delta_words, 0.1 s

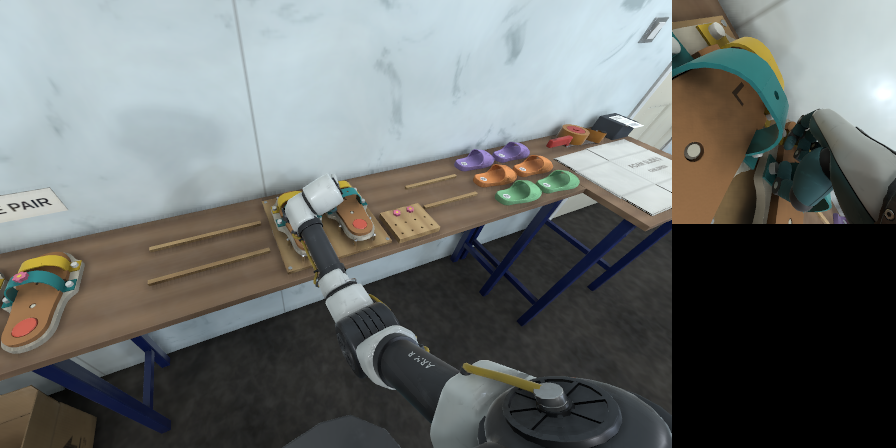R 9 549 641, 37 87 33, -41 -16 90, 7, tips 15 32 103, 18 65 108, 6 44 74, -10 40 66, -21 39 59. Base. Head -30 40. Camera 583, 3 70 71, 100 -5 0

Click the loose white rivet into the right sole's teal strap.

R right 3 down 17 near 1 tipnear 1 open 8t506493508i500500500m500499500r500500500l500500500 B500500500 E501500
